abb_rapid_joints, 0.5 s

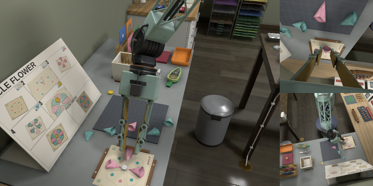R joints 7 49 101 -130 -47 42, 820 96 56, 0 57 -82, -100 0 0, 38. Torso joints 152. Camera 656 560 666, 22 -75 -62, -96 -28 1
MoveAbsJ [7.0,49.4,100.6,-129.7,-47.4,42.3], vmax, fine, tool0;
g_MoveTo 37.7;
Set_torso [152.2];

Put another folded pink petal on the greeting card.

MoveAbsJ [7.0,50.1,100.7,-128.9,-47.0,41.5], vmax, fine, tool0;
g_MoveTo 32.2;
